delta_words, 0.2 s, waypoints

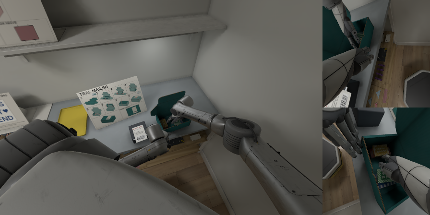R 142 768 441, 43 87 -24, -75 49 44, 38, tips 30 105 101, 29 155 104, 5 163 113, -19 153 109. L 1 756 280, -16 94 -29, -47 -33 -82, 37, tips 30 -105 101, 28 -155 104, 5 -162 115, -12 -152 111. Base. Head 28 52. Camera 818, 0 79 62, 100 0 0

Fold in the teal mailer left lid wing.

R left 8 down 6 near 2 tipnear 3 cw 1 tipright 3 close 15t500500500i501500500m501488511r500503496 L left 29 down 1 away 15 cw 1 open 1t500500500i500500500m500497496r495494492 B500500500 E500500
